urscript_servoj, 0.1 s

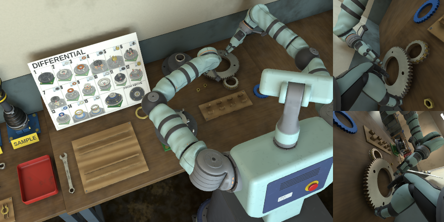R joints 87 41 -48 45 145 -105 -71, 672 -159 49, 23 18 -96, -45 89 6, 36, tips 13 6 105, 13 73 105, 5 36 62. L joints 97 38 -71 90 83 -68 28, 607 -30 54, 25 15 -96, -45 89 3, 37, tips 13 -5 105, 13 -73 105, 6 -36 62. Torso joints 134. Base. Camera -170 473 1180, 49 -18 -85, -37 -93 -1
servoj([1.5242, 0.7228, -0.8416, 0.7794, 2.5311, -1.8240, -1.2319]) # right
rq_move(141) # right
set_thumb([0.013, 0.006, 0.105]) # right
set_index([0.013, 0.073, 0.105]) # right
set_middle([0.005, 0.036, 0.062]) # right
servoj([1.6872, 0.6637, -1.2340, 1.5745, 1.4522, -1.1810, 0.4843]) # left
rq_move(139) # left
set_thumb([0.013, -0.005, 0.105]) # left
set_index([0.013, -0.073, 0.105]) # left
set_middle([0.006, -0.036, 0.062]) # left
set_torso([0.134])
set_base([0.000, 0.000, 0.0000])

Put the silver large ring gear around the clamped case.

servoj([1.5159, 0.7194, -0.8409, 0.7801, 2.5102, -1.8087, -1.2460]) # right
rq_move(140) # right
set_middle([0.005, 0.037, 0.062]) # right
servoj([1.6811, 0.6576, -1.2399, 1.5739, 1.4371, -1.1802, 0.4925]) # left
rq_move(138) # left
set_middle([0.005, -0.037, 0.062]) # left
set_base([0.000, 0.000, -0.0002])
